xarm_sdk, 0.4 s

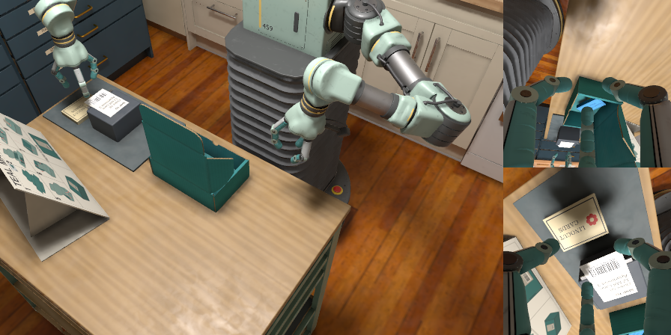R 502 -443 123, 0 1 -100, -55 84 1, 77, tips 0 -47 147, 40 23 146, -40 23 147. L 409 235 182, 9 -24 -97, 65 75 -13, 44, tips 0 30 146, 26 -15 147, -26 -15 146. Base. Camera 1082 609 1031, -51 -38 -77, -58 81 -1
right.set_servo_cartesian([502.4, -443.3, 122.9, 179.6, 0.2, -146.9])
right.set_gripper_position(459)
right.move_thumb(0.0, -46.7, 146.6)
right.move_index(40.4, 22.7, 146.3)
right.move_middle(-39.9, 23.2, 146.8)
left.set_servo_cartesian([408.8, 235.3, 182.4, -172.4, 12.9, 141.0])
left.set_gripper_position(265)
left.move_thumb(0.0, 30.1, 146.5)
left.move_index(26.0, -15.2, 146.6)
left.move_middle(-26.3, -14.8, 146.3)
base.move(0.0, 0.0, 0.0)

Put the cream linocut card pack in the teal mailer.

right.set_servo_cartesian([512.2, -471.8, 122.6, 180.0, 0.2, -157.6])
right.set_gripper_position(460)
right.move_thumb(0.0, -47.4, 146.6)
right.move_index(40.3, 22.2, 146.3)
right.move_middle(-39.8, 23.3, 146.9)
left.set_servo_cartesian([409.0, 235.0, 182.4, -172.4, 12.9, 141.0])
left.set_gripper_position(268)
left.move_index(26.5, -14.7, 146.5)
left.move_middle(-26.3, -14.9, 146.2)
